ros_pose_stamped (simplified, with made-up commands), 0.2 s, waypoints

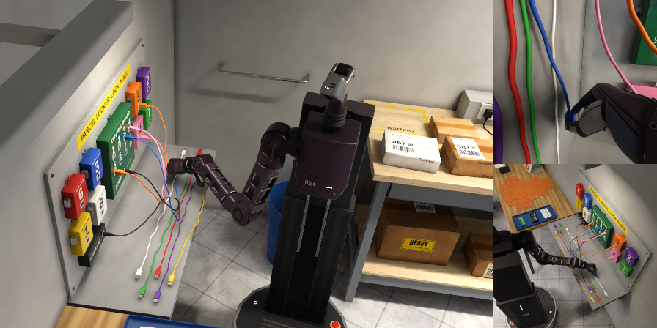R -91 -592 882, -64 -35 -68, 47 -88 2, 2, tips 11 27 105, 14 47 106, 5 37 57, -8 34 51, -17 32 46. Base. Camera 1429 54 2152, -79 -18 -59, -28 96 8
pose: {position: {x: -0.0910, y: -0.5925, z: 0.8815}, orientation: {x: 0.891, y: 0.216, z: -0.386, w: 0.103}}
gripper: {position: 0.0024}
thumb: {thumb_x: 0.0112, thumb_y: 0.0269, thumb_z: 0.1047}
index: {index_x: 0.0136, index_y: 0.0473, index_z: 0.1056}
middle: {middle_x: 0.0052, middle_y: 0.0366, middle_z: 0.0573}
ring: {ring_x: -0.0081, ring_y: 0.0338, ring_z: 0.0513}
little: {little_x: -0.0174, little_y: 0.0325, little_z: 0.0462}
base: {forward: 0.0000, left: 0.0000, turn_left: 0.000}

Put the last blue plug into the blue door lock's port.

pose: {position: {x: -0.0945, y: -0.5739, z: 0.9089}, orientation: {x: 0.891, y: 0.216, z: -0.385, w: 0.104}}
gripper: {position: 0.0000}
thumb: {thumb_x: 0.0137, thumb_y: 0.0397, thumb_z: 0.1007}
index: {index_x: 0.0155, index_y: 0.0353, index_z: 0.1008}
middle: {middle_x: 0.0052, middle_y: 0.0366, middle_z: 0.0543}
ring: {ring_x: -0.0081, ring_y: 0.0338, ring_z: 0.0493}
little: {little_x: -0.0174, little_y: 0.0325, little_z: 0.0442}
base: {forward: 0.0001, left: -0.0002, turn_left: 0.000}
